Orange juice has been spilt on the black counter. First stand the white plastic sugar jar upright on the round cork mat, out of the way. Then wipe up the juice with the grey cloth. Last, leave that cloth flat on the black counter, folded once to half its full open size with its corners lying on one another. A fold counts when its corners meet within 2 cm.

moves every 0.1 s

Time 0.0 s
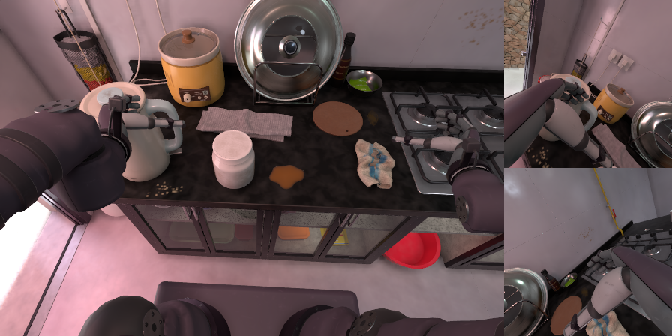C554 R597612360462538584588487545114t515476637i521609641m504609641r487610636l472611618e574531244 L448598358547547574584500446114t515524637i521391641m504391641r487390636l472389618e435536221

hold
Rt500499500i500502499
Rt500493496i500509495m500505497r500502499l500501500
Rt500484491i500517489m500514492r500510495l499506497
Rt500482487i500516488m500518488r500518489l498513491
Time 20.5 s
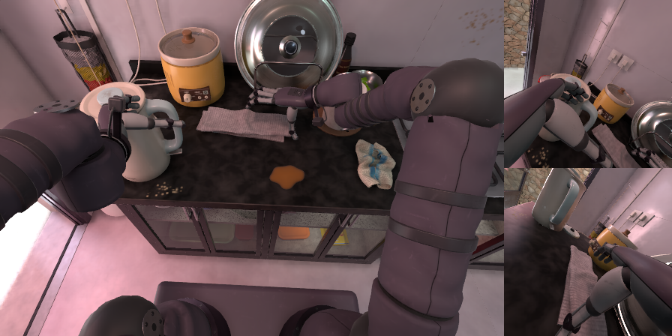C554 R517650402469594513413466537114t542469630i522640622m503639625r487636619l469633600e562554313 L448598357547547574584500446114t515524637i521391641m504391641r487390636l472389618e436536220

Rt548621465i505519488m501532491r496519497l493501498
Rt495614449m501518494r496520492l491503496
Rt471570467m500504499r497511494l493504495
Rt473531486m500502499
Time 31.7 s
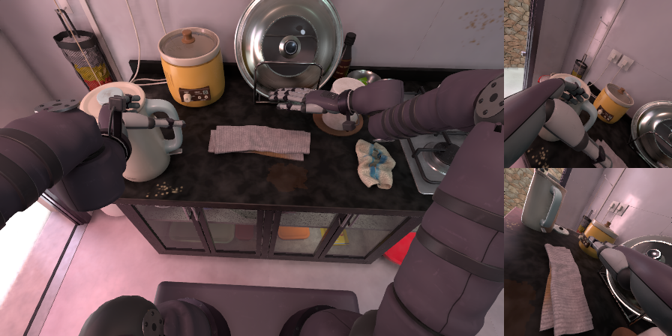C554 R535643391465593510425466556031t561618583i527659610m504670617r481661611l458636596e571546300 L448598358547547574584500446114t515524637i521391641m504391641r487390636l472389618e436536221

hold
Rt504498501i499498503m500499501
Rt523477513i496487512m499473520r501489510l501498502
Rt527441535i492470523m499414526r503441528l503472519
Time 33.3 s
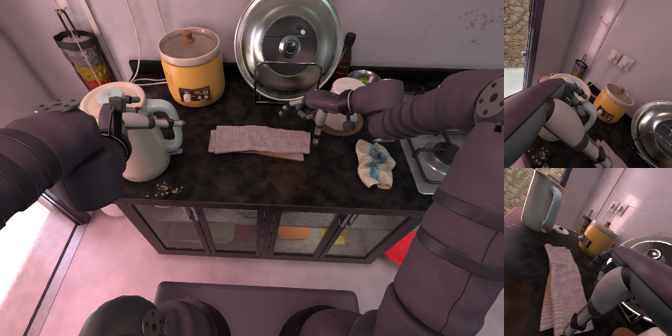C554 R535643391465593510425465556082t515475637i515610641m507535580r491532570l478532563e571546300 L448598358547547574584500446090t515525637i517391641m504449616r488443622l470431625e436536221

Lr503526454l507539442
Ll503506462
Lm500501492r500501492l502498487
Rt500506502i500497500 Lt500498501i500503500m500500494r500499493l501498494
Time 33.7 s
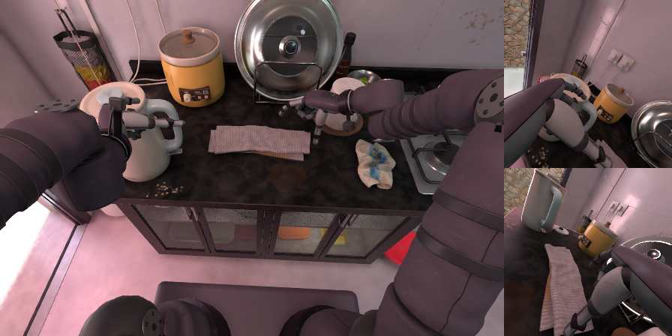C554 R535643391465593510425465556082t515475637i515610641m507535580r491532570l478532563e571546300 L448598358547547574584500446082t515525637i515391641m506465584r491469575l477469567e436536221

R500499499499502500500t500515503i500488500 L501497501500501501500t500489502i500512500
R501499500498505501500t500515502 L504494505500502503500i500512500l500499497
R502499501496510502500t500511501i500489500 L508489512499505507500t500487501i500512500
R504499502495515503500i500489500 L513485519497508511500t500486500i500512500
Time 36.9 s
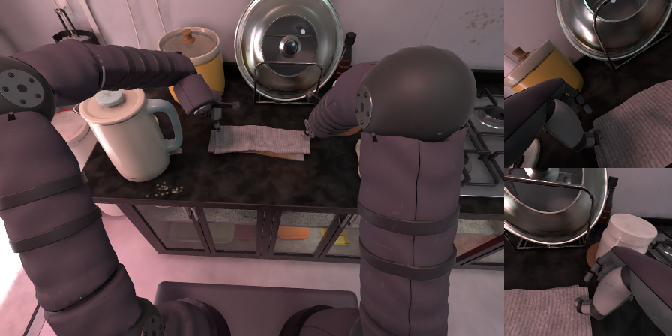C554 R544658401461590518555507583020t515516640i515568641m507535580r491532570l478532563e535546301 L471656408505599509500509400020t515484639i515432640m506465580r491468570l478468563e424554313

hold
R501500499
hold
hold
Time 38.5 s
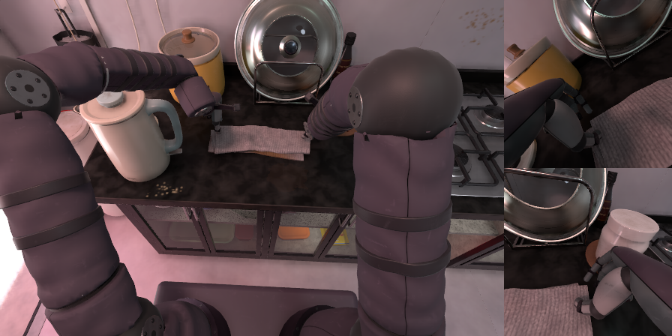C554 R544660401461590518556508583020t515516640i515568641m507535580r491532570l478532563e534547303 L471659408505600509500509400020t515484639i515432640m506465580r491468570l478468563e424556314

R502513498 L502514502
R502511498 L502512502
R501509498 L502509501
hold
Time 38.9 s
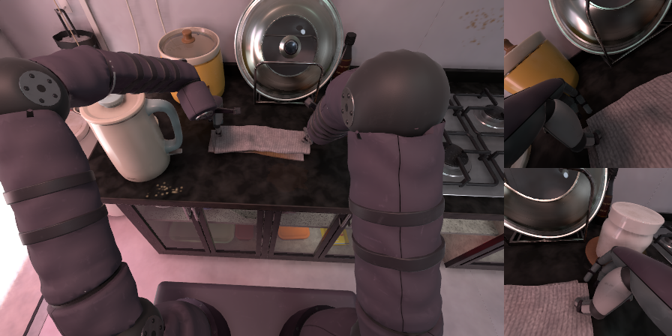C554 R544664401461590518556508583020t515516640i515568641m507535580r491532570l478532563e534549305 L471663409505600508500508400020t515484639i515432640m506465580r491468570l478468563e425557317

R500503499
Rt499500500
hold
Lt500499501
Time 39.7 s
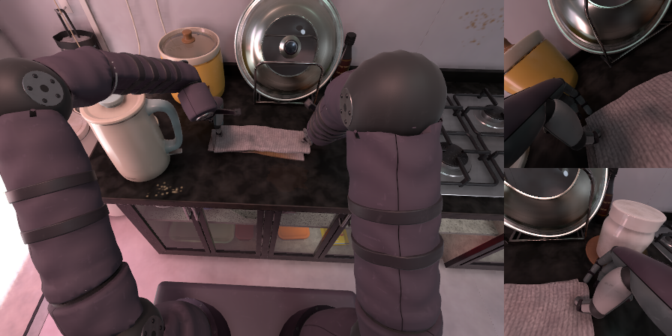C554 R544665401461590518556508583017t516518640i515565641m507535580r491532570l478532563e534549306 L472663409505600508500508400016t515481640i515435640m506465580r491468570l478468563e426558317

Rt499505500i500495500 Lt500496500i500504500
Ri500495500 Lt500496500i500505500
Rt499505500i500495500 Lt500496500i500506500
Rt499505500i500495500 Lt500495500i500505500
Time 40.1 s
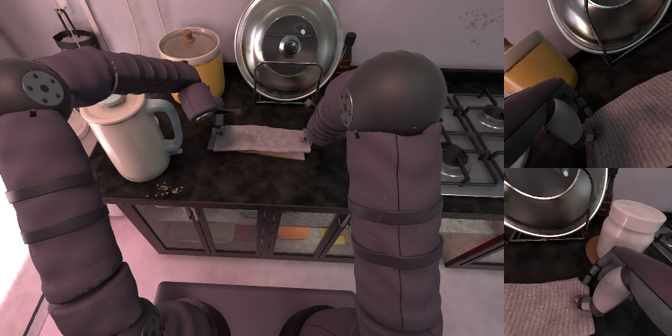C554 R544665401461590518556508583010t517522640i515558641m507535580r491532570l478532563e534549306 L472663409505600508500508400008t515476640i515441641m507465580r491468570l478468563e426558317

Rt499505500i500495500 Lt500495500i500506500
R501500499t498506500i499494500 Lt500495500i500506500
Rt498506500i499494500 Lt500495500i500506500
Rt498507499i500494499 Lt500495500i500506500
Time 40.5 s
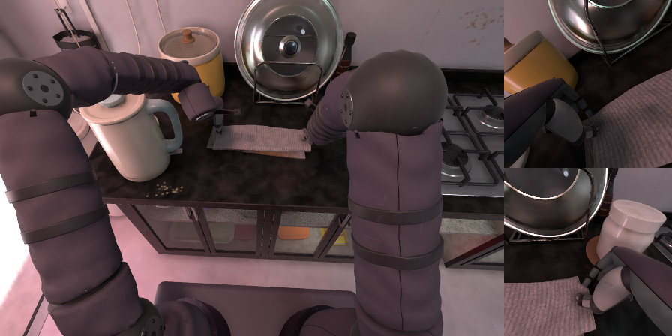C554 R544665401461590518556508583002t517527640i515551641m507535580r491532570l478532563e534549306 L472663409505600508500508400000t515470640i515447641m507465579r491468570l478468563e426558317

Rt498507499i500494499 Lt500495500i500506500
Rt498507499i500494500 Lt500494499i500507499
Rt499501500i501495500 Lt500493499i500508499
Rt499503499 Lt500496499i500505498
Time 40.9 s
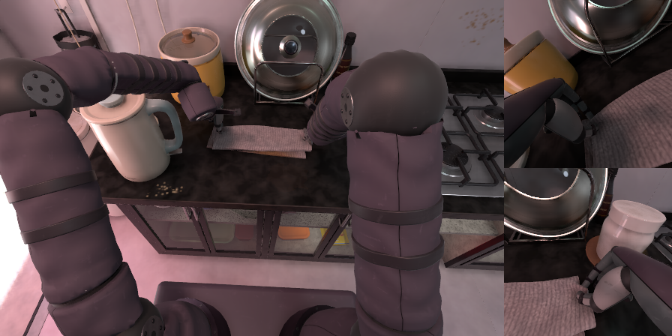C554 R544665401461590518556508583000t517529640i515547642m507535580r491532570l478532563e534549306 L472663409505600508500508400000t515469641i514451642m507465580r491468570l478468563e426558317

Rt500519494i504483491m500500498r500500498l500500499 Lt502480494i504519491m500500498r500499498l500500498
Rt501534487i506469481m500500496r500500496l500500497 Lt504464485i507533479m500500496r500500496l500500497
Rt503544479i507460470m500500496 Lt505455478i509542470r500500496l500500497
Ri505461471m500500496r500500496l500501497 Li507542470m500500496r500500496l500499497
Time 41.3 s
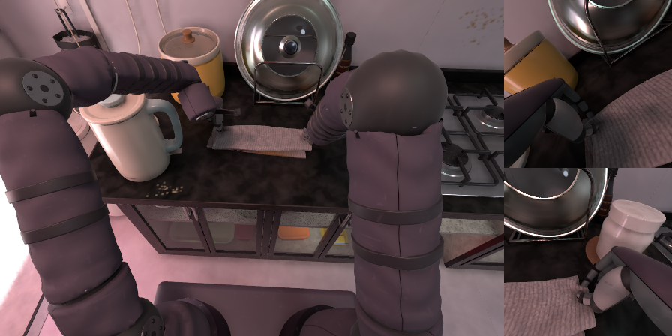C554 R544665401461590518556508583000t516530640i516545641m507535576r491532567l478532560e534549306 L472663409505600508500508400000t515468640i516453641m507465576r491468566l478468560e426558317

Rm500500496r500501496l500501497 Lm500500496r500499496l500499497
Rm500500496l500501497 Lm500500496l500499497
Rt504543480m500500496r500501497l500501497 Lm500500496r500499497l500499497
Ri509460471m500500496r500501497l500501497 Lm500500496r500499497l500499497
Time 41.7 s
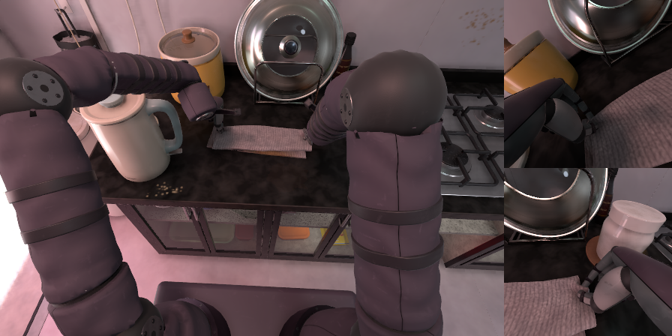C554 R544665401461590518556508583000t516531640i515546641m507535571r491534562l478533556e534549306 L472663409505600508500508400000t515467640i515452641m507465571r491467562l478467556e426558317

Rm500500496r500501497l500501497 Lm500500496r500499497l500499497
Rm500501497r500501497l500501497 Lm500499497r500499497
Rm500501497r500501498 Lm500499497r500498498l499499498
Rm500502498r500502498l499501499 Lm500499498l499499499
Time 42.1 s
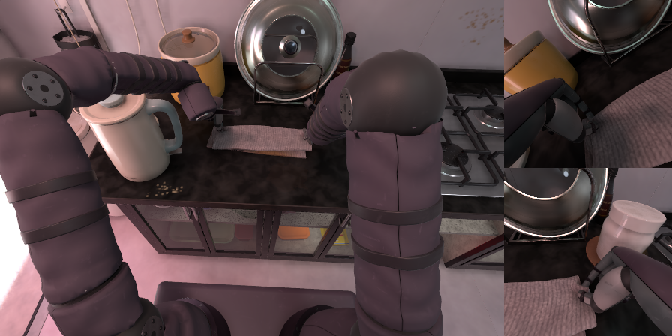C554 R544665401461590518556508583000t516532640i515546641m507536567r491535558l478534553e534549306 L472663409505600508500508400000t515467640i515452641m507464567r491465558l477465553e426558317

R501499499 L500499499m500499499
R501494498 L500494498
R501487496 L500486497
R500477495t505543479 L500476495
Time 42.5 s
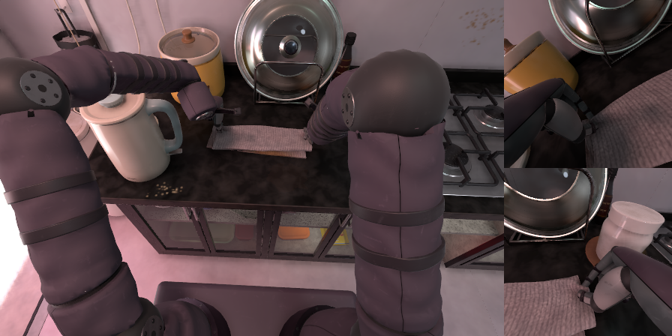C554 R545664401461590518556508583000t515532640i515546641m507538566r491537557l477535552e534548305 L471662409505600508500508400000t515467640i515452641m507463566r491464558l477465552e425557316

R500469494 L500468494
R500464493 L500464493
R500464493 L500464493
R500468494 L500469494
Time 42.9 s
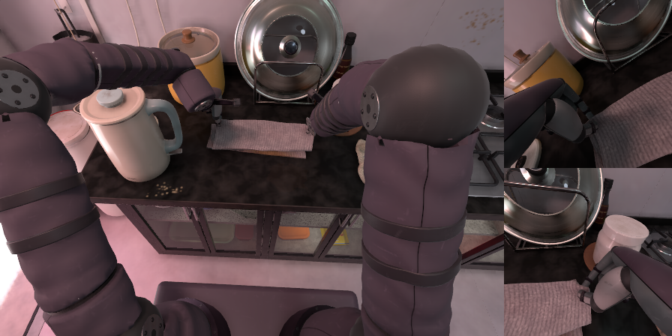C554 R545655399461590518556508582000t515532640i515546641m507538566r491537557l477535552e536543298 L471653407505600508500508400000t515467640i515452641m507463566r491464558l477465552e423553311

R500475495 L500476495
L500485497
R500492498
L500496499
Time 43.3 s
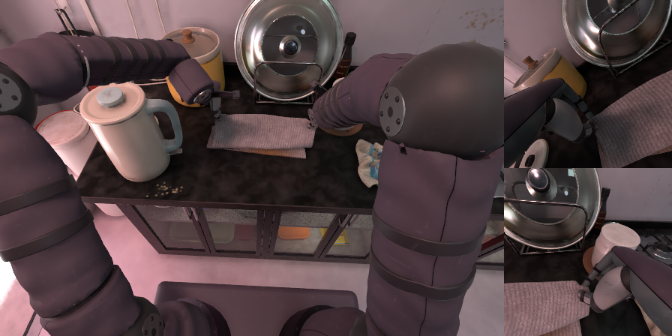C554 R544648398461590518556508582000t515532640i515546641m507538566r491537557l477535552e538541294 L471646406505600508500508400000t515467640i515452641m507463566r491464558l477465552e422552309

R500498499
hold
hold
hold
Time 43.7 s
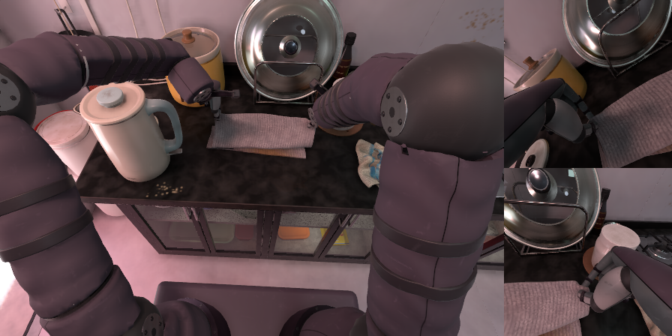C554 R544648398461590518556508583000t515532640i515546641m507538566r491537557l477535552e538541293 L471646406505600508500508400000t515467640i515452641m507463566r491464558l477465552e421552308

hold
hold
hold
hold
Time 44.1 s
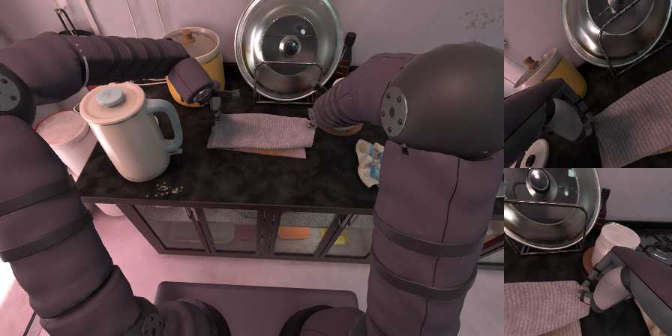C554 R544648398461590518556508583000t515532640i515546641m507538566r491537557l477535552e538541293 L471646406505600508500508400000t515467640i515452641m507463566r491464558l477465552e421552308

hold
hold
hold
hold
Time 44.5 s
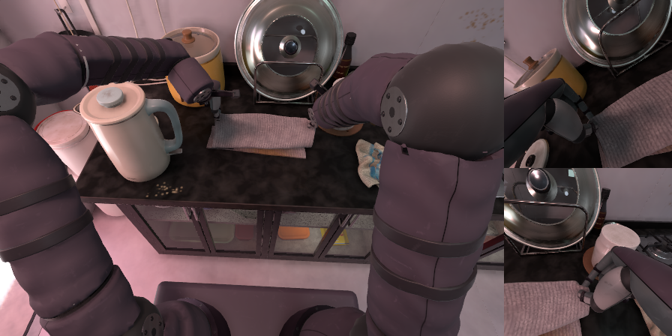C554 R544648398461590518556508583000t515532640i515546641m507538566r491537557l477535552e538541293 L471646406505600508500508400000t515467640i515452641m507463566r491464558l477465552e421552308

hold
hold
hold
hold
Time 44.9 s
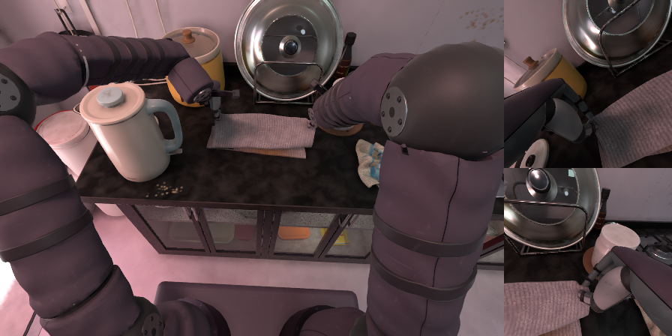C554 R544648398461590518556508583000t515532640i515546641m507538566r491537557l477535552e538541293 L471646406505600508500508400000t515467640i515452641m507463566r491464558l477465552e421552308

hold
hold
hold
hold
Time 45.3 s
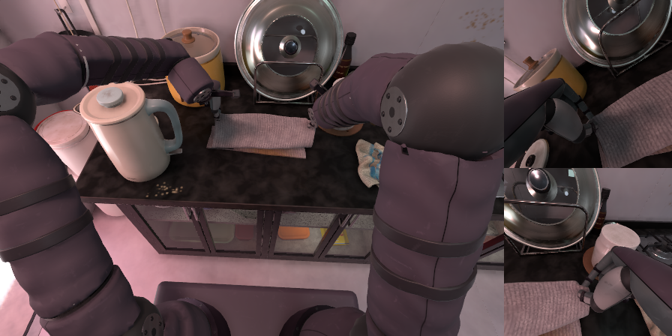C554 R544648398461590518556508583000t515532640i515546641m507538566r491537557l477535552e538541293 L471646406505600508500508400000t515467640i515452641m507463566r491464558l477465552e421552308

hold
hold
hold
hold
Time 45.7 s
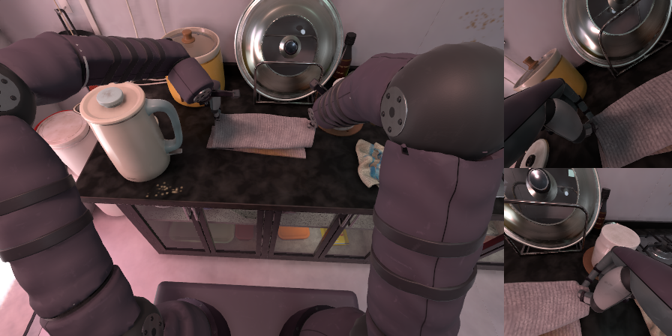C554 R544648398461590518556508583000t515532640i515546641m507538566r491537557l477535552e538541293 L471646406505600508500508400000t515467640i515452641m507463566r491464558l477465552e421552308

hold
hold
hold
hold
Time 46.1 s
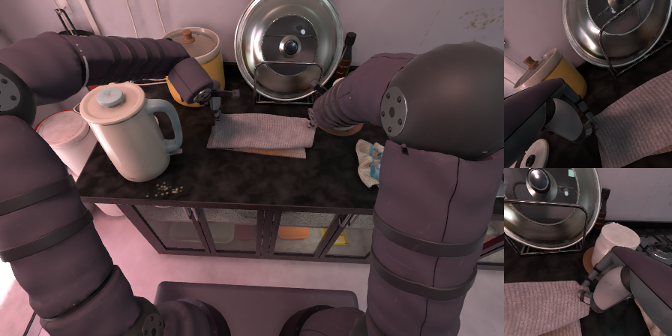C554 R544648398461590518556508583000t515532640i515546641m507538566r491537557l477535552e538541293 L471646406505600508500508400000t515467640i515452641m507463566r491464558l477465552e421552308

hold
hold
hold
hold
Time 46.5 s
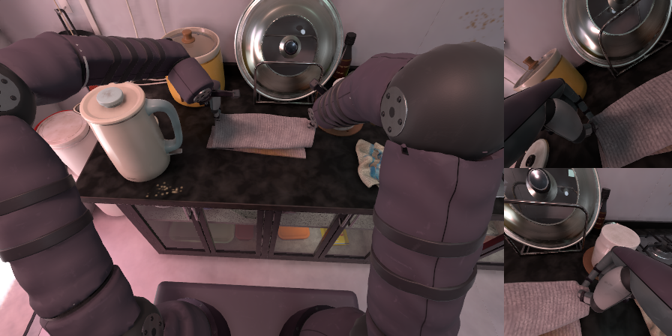C554 R544648398461590518556508583000t515532640i515546641m507538566r491537557l477535552e538541293 L471646406505600508500508400000t515467640i515452641m507463566r491464558l477465552e421552308

hold
hold
hold
hold
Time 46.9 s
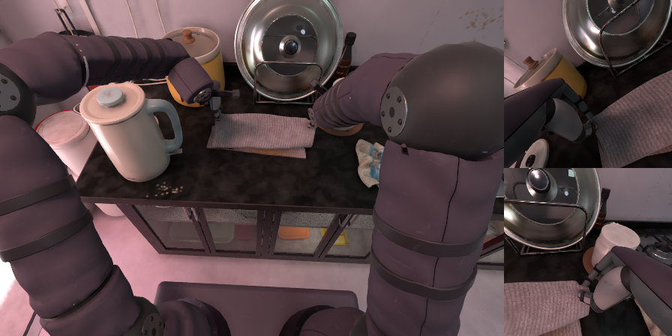C554 R544648398461590518556508583000t515532640i515546641m507538566r491537557l477535552e538541293 L471646406505600508500508400000t515467640i515452641m507463566r491464558l477465552e421552308

hold
hold
hold
hold
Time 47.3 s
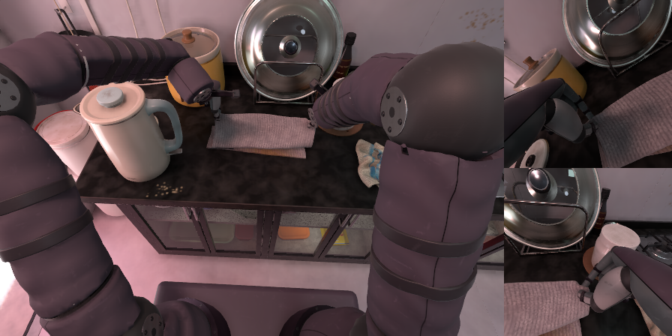C554 R544648398461590518556508583000t515532640i515546641m507538566r491537557l477535552e538541293 L471646406505600508500508400000t515467640i515452641m507463566r491464558l477465552e421552308

hold
hold
hold
hold
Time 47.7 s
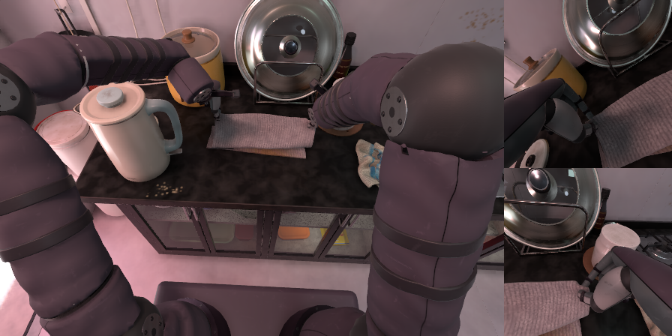C554 R544648398461590518556508583000t515532640i515546641m507538566r491537557l477535552e538541293 L471646406505600508500508400000t515467640i515452641m507463566r491464558l477465552e421552308

hold
hold
hold
hold
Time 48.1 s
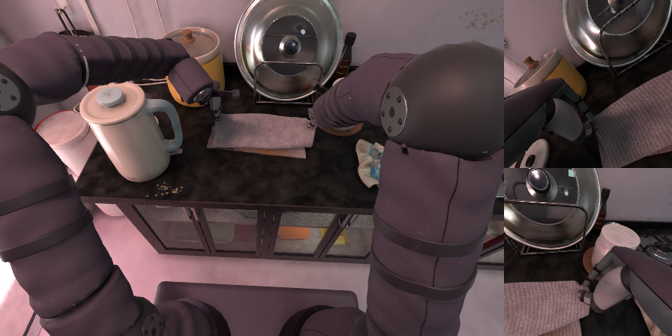C554 R544648398461590518556508583000t515532640i515546641m507538566r491537557l477535552e538541293 L471646406505600508500508400000t515467640i515452641m507463566r491464558l477465552e421552308

hold
hold
hold
hold
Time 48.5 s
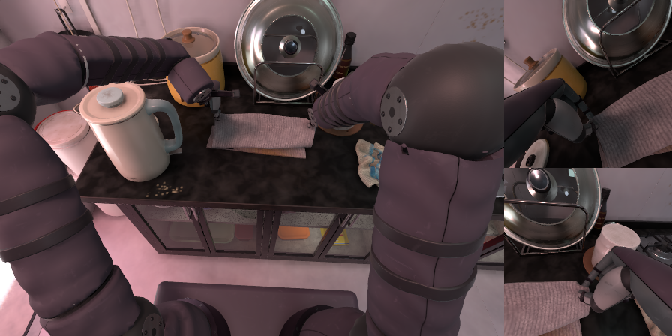C554 R544648398461590518556508583000t515532640i515546641m507538566r491537557l477535552e538541293 L471646406505600508500508400000t515467640i515452641m507463566r491464558l477465552e421552308

hold
hold
hold
hold
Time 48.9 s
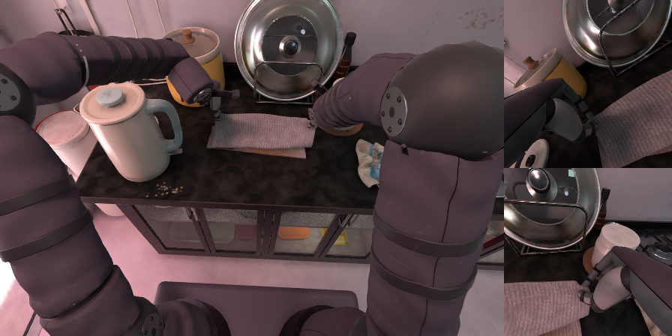C554 R544648398461590518556508583000t515532640i515546641m507538566r491537557l477535552e538541293 L471646406505600508500508400000t515467640i515452641m507463566r491464558l477465552e421552308

Lt505457478
hold
hold
hold
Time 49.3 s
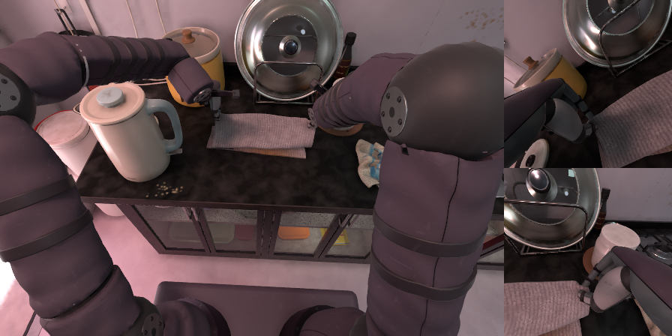C554 R544648398461590518556508583000t515532640i515546641m507538566r491537557l477535552e538541293 L471646406505600508500508400000t515467640i515452641m507463566r491464558l477465552e421552308

hold
hold
hold
hold
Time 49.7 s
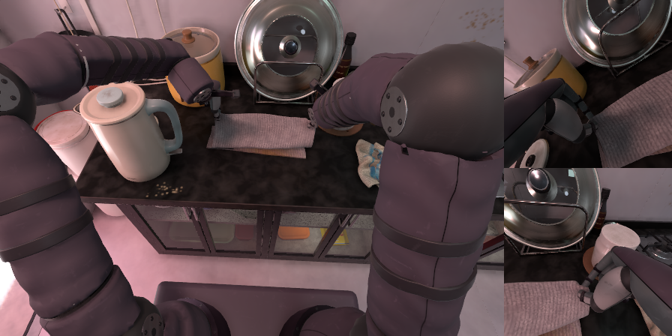C554 R544648398461590518556508583000t515532640i515546641m507538566r491537557l477535552e538541293 L471646406505600508500508400000t515467640i515452641m507463566r491464558l477465552e421552308

hold
R499493497501499498500 L500494496501500500500
R497486495503496496500 L499487493503500500500
R494473490506493492500 L498475486505500501500
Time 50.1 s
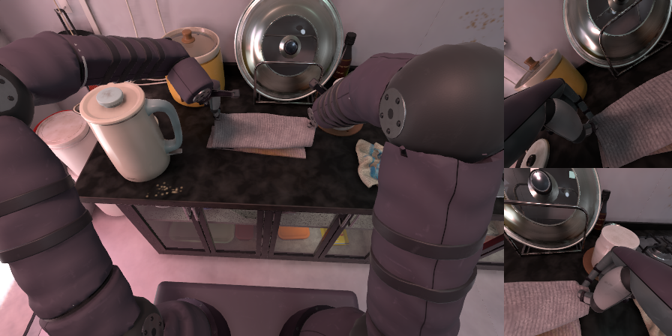C554 R544646398462591518555506583000t515532640i515546641m507538566r491537557l477535552e537540292 L471645406505599509500509400000t515467640i515452641m507463566r491464558l477465552e421551307

R492463486508490489500 L497465481506500502500
R490454482510487486500 L496456476508500502500
R488449481510485484500 L496451474509500503500
R488447480511485483500 L496449473509500503500
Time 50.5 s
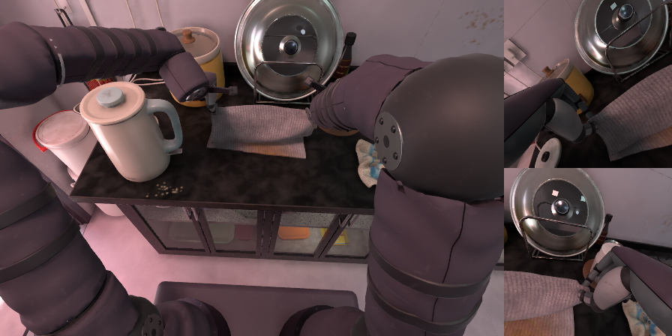C554 R542634394472593523544492589000t516533640i515547641m507538566r491537557l477535552e531536280 L470633400503598517500517401000t515467640i515452642m507463566r491464558l477465552e421544296

R488446480511485484500 L496448473509500503500
R490445481510486486500 L496447476508501502500
R492443484509488489500 L497445479507501502500
R496442486507490492500 L498443483506502501500
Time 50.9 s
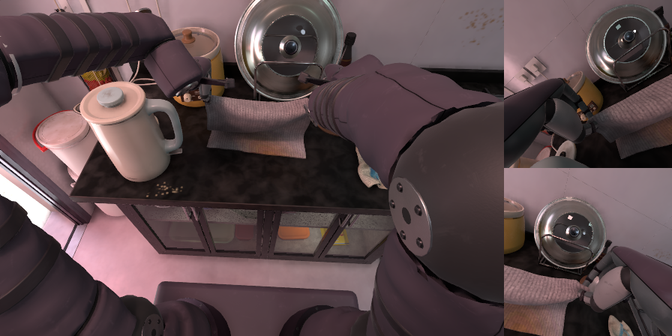C554 R539619389482594529529477593000t516533640i515547641m507538566r491537557l477535552e529532265 L469619394501597525499525403000t515466640i515452642m507463566r491464558l477465552e421538281

R498440489505491496500 L499440487505502501500
R500439490504492498500e547492467 L500438490504502500500
R501440491503493499500e551495471 L500439491504502500500
R501446493503494499500e545497478 L500445493503502500500
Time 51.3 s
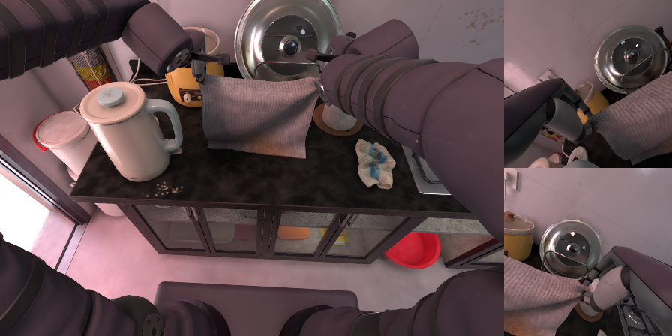C554 R540595385484593533517469594000t516533640i515547641m507538566r491537557l477535552e543527253 L470596389501595531497531405000t515466640i515451642m507463566r491464558l477465552e424533269

R501456495503495500500 L500455495503502500500
R500476500502496500500 L500474499502502500500
R500496504 L501495503
R501515508501498500500 L501514508
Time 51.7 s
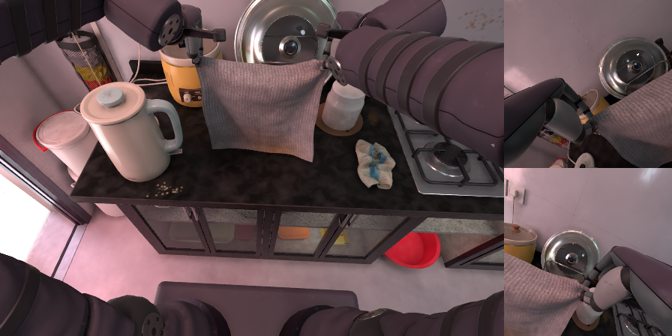C554 R540586385483592535513467593000t516533640i515547641m507538566r491537557l477535552e552527250 L470585388501594533495533406000t515466640i515451642m507463566r491464558l477465552e424532265

R501527512 L501528512
R501534518 L501535518501500499500
R501536524 L501537524502500499500
R502538530 L502537530503500500500
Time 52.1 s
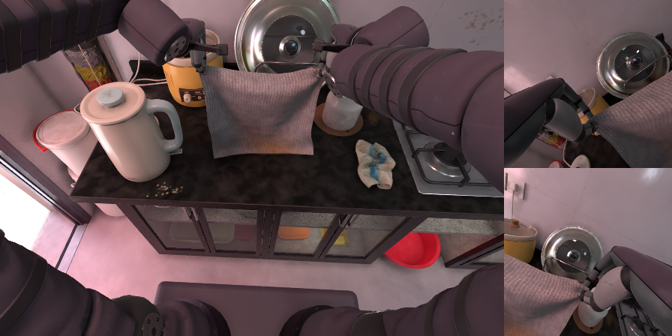C554 R540595390483592535512466593000t516533640i515547641m507538566r491537557l477535552e548528257 L470595394502594534495534406000t515466640i515451642m507463566r491464558l477465552e423533272

R503538535 L502537534503500500500
R503538538 L502538537503500500500
R503538540501500500500 L503538538503500500500
R502538540 L503537539503500500500
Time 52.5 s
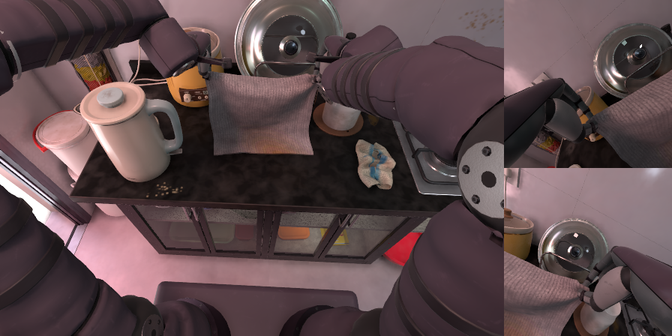C554 R539609402483592535512467593000t516533640i515547641m507538566r491537557l477535552e539532273 L469609406502593536495537407000t515466640i515451642m507463566r491464558l477465552e422540287

R502538540 L503537539503500500500
R502538540 L503537539503500500500
R502538540e477527552 L502537539503500500500
R502538538e478530550 L503537538503500500500
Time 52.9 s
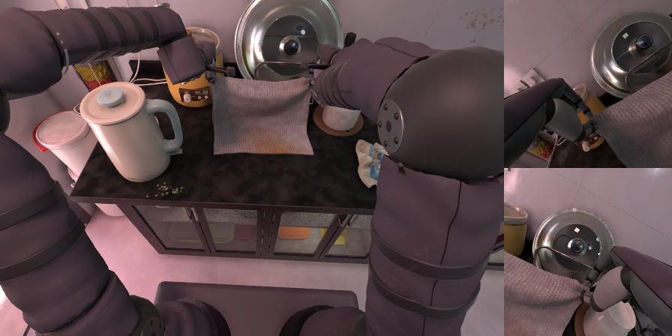C554 R540621415483592535512466593000t516533640i515547641m507538566r491537557l477535552e534539289 L470621419503592539494539408000t515466640i515451642m507463566r491464558l477465552e424545301

R502538535502500501500e480531546 L502537534503500500500
R502537523 L502537523503500500500
R502536509502499500500 L501536508503500500500
R500534489501498500500 L499534489
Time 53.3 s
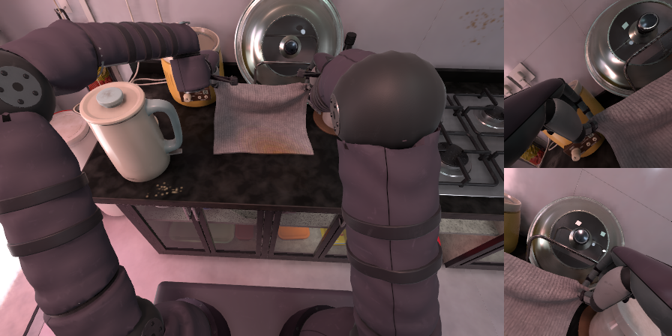C554 R540633423482591536512465593000t516533640i515547641m507538566r491537557l477535552e528547301 L470633427503591541495541409000t515466640i515451642m507463566r491464558l477465552e427551310

R500534473501497500500 L499533472502501500500
R498533462500496500500 L498532462
R499533457500496500500e485501496 L498531457502502500500
R498532457500496500500 L498531457
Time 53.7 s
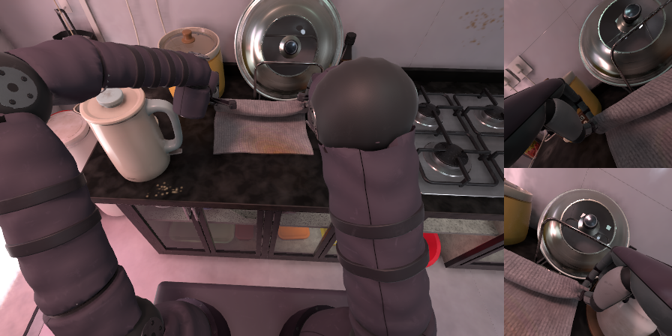C554 R540644414481591536509465593000t517533640i515548641m507538566r491537557l477535552e524548301 L469644418503590543494543410000t515466640i515451642m507463566r491464558l477465552e426551309

R499530459500496500500 L499529458
R499524466 L500524465501501500500
R500518474500498500500 L500518474
R500510484 L500510484
